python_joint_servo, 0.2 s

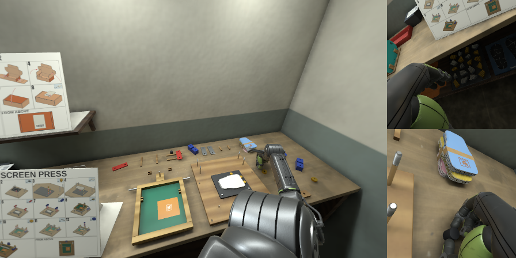R joints -26 37 69 76 32 -63 9, 114 -781 802, 0 0 -100, 34 -94 0, 8, tips 17 29 107, 18 61 108, 6 44 74, -10 40 66, -22 39 60. L joints -15 52 36 132 74 -89 -5, 329 357 970, 0 -1 -100, -91 42 0, 96, tips 15 12 123, 21 -106 124, 4 -106 125, -13 -107 122, -28 -104 102. Torso joints 427. Base. Head -54 31. Camera 71 -74 1419, 50 -69 -52, -81 -58 0
right.servo_j([-0.451, 0.640, 1.212, 1.334, 0.551, -1.104, 0.160])
right.gripper.move(0.008)
right.move_thumb(0.017, 0.029, 0.107)
right.move_index(0.018, 0.061, 0.108)
right.move_middle(0.006, 0.044, 0.074)
right.move_ring(-0.010, 0.040, 0.066)
right.move_little(-0.022, 0.039, 0.060)
left.servo_j([-0.266, 0.906, 0.633, 2.312, 1.293, -1.546, -0.082])
left.gripper.move(0.096)
left.move_thumb(0.015, 0.012, 0.123)
left.move_index(0.021, -0.106, 0.124)
left.move_middle(0.004, -0.106, 0.125)
left.move_ring(-0.013, -0.107, 0.122)
left.move_little(-0.028, -0.104, 0.102)
torso.move(0.427)
base.move(0.000, 0.000, 0.000)
head.move(-0.949, 0.549)

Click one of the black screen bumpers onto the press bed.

right.gripper.move(0.004)
right.move_thumb(0.018, 0.032, 0.106)
right.move_index(0.019, 0.058, 0.108)
right.move_middle(0.006, 0.044, 0.073)
right.move_little(-0.021, 0.039, 0.060)
